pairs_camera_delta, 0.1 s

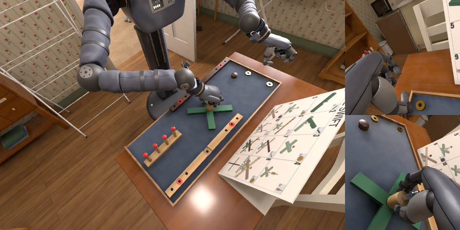R 168 -54 696, 14 51 85, 98 -16 -7, 23, tips 13 28 124, 24 66 125, 6 67 125, -10 42 56, -22 42 51. L 457 -218 666, 36 70 61, -88 2 48, 22, tips 16 -21 107, 17 -72 108, 6 -43 74, -10 -40 66, -21 -39 59. Base. Camera 659, -14 -51 -85

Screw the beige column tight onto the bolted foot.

R: position x=+0 y=+3 z=+2 rotation rx=+2.5 ry=+8.7 rz=+14.4 grip=-15 thumb thumb_x=+7 thumb_y=+32 thumb_z=-13 index index_x=-3 index_y=-17 index_z=-5 middle middle_x=-1 middle_y=-16 middle_z=-6 ring ring_x=+0 ring_y=+0 ring_z=+0 little little_x=+0 little_y=+0 little_z=+0 | L: position x=+0 y=+1 z=+0 index index_x=+0 index_y=+0 index_z=+0 middle middle_x=+0 middle_y=+0 middle_z=-1 little little_x=+1 little_y=+0 little_z=-1 | base forward=+0 left=+0 turn_left=+0.0
